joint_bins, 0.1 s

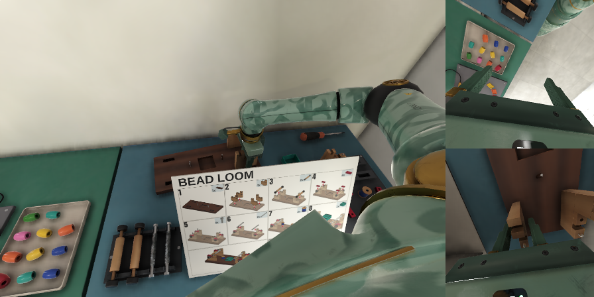R joints 63 58 -86 100 94 -84 -5, 415 -321 53, 0 0 -100, 96 -28 0, 36. L joints 98 71 -84 126 144 -125 1, 342 310 310, -7 0 -100, -99 16 7, 110. Torso joints 426. Base. Head -31 50. Camera 105 -39 612, 55 -32 -77, -51 -86 0

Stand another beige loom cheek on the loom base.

132 136 129 133 135 124 141 83 128 128 128 128 128 128 129 255 128 128 128 128 128 128
